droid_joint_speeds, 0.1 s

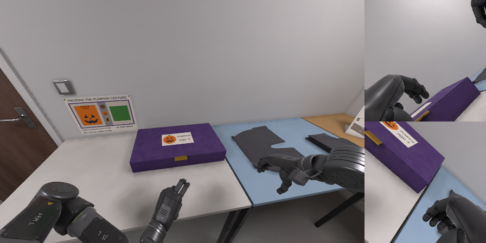R joints 46 76 -36 131 70 -71 31, 390 -282 992, 0 0 -100, 94 34 0, 68, tips 15 6 124, 21 88 125, 4 88 126, -13 89 122, -28 91 109. L joints 57 38 -116 135 -54 -87 100, 346 33 910, 74 -29 -61, -57 22 -79, 70, tips 14 -5 124, 24 -89 125, 6 -90 126, -10 -40 66, -21 -39 59. Torso joints 294. Base. Head 6 30. Camera 94 5 1407, 84 9 -53, 10 -99 -1

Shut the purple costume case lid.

[0.01, -0.03, -0.01, -0.02, -0.01, -0.03, 0.00, 0.30, 0.000, 0.000, 0.000, 0.000, 0.000, 0.000, 0.000, 0.000, 0.000, 0.000, 0.000, 0.000, 0.000, 0.000, 0.000, 0.01, 0.01, 0.00, -0.01, 0.01, 0.02, 0.02, 0.27, 0.000, 0.000, 0.000, 0.000, 0.000, 0.000, 0.000, 0.000, 0.000, 0.000, 0.000, 0.000, 0.000, 0.000, 0.000, 0.000, -0.012, -0.003, 0.01, 0.00, 0.00]
